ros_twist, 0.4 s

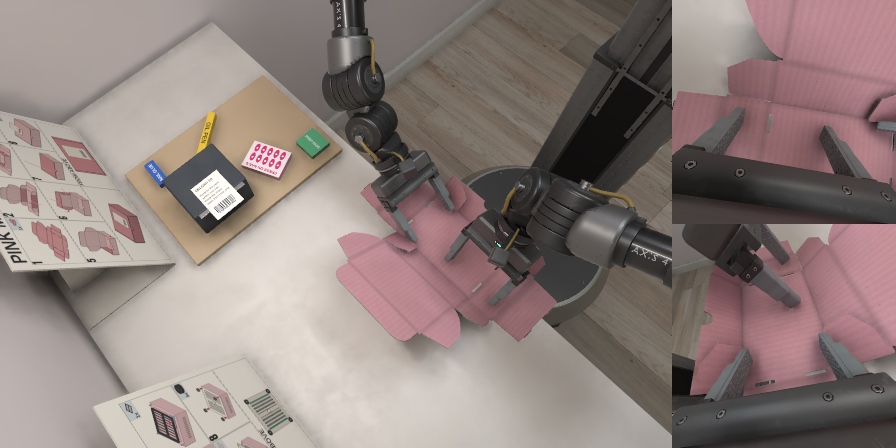R 408 -94 17, 2 78 -63, 100 -3 0, 85. L 433 35 17, 49 -2 -87, -5 -100 0, 96. Base. Camera 742 107 864, -22 -34 -91, -74 67 -7

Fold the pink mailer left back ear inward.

right_twist: {linear: {x: 0.000, y: 0.000, z: 0.000}, angular: {x: 0.00, y: 0.00, z: 0.00}}
right_gripper: {position: 0.085}
left_twist: {linear: {x: -0.024, y: 0.005, z: 0.066}, angular: {x: -0.29, y: 0.11, z: -0.09}}
left_gripper: {position: 0.056}
cmd_vel: {linear: {x: 0.000, y: 0.000}, angular: {z: 0.000}}
